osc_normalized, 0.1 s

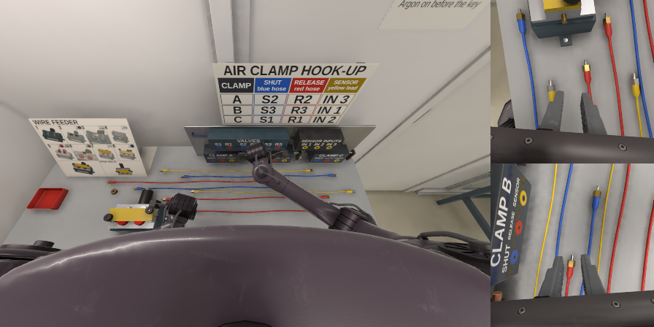R 451 -111 108, 9 -33 -94, -97 -24 -1, 22. L 265 251 107, 8 33 -94, 97 -23 1, 22. Base. Head 0 60. Camera 120 1 778, 50 0 -87, 0 -100 0

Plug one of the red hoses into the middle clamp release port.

[0.009, 0.043, -0.048, 0.016, 0.008, -0.080, 0.60, -0.043, -0.004, -0.047, -0.018, 0.005, 0.077, 0.60, 0.000, 0.000, 0.000, 0.000, 0.000]
